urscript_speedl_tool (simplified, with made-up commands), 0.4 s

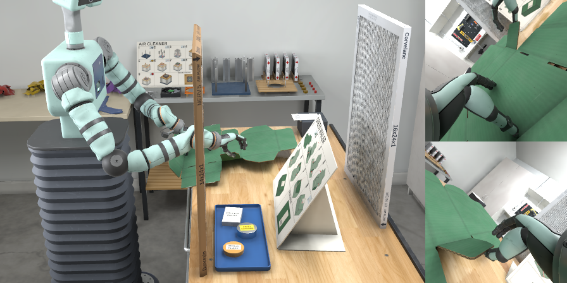R 75 788 1774, 45 85 26, 74 -52 43, 32, tips 13 20 104, 17 63 105, 4 67 105. L -74 854 1937, 25 97 -1, -97 25 2, 81, tips 13 11 103, 18 -88 105, 4 -90 105. Base. Camera 1821, -1 39 92, 100 2 0

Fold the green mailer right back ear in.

right: speedl(in_tool([0.035, 0.009, 0.017, 0.59, 0.14, -0.34]), a=5)
right: rq_move(150)
right: set_thumb([-0.001, -0.014, 0.004])
right: set_index([0.001, 0.002, 0.000])
right: set_middle([0.000, 0.000, 0.000])
left: speedl(in_tool([-0.002, -0.004, 0.006, -0.18, 0.00, 0.00]), a=5)
left: rq_move(23)
left: set_thumb([0.003, -0.002, 0.000])
left: set_index([0.000, 0.000, 0.000])
left: set_middle([0.000, 0.002, -0.002])
set_base([0.000, 0.000, 0.000])
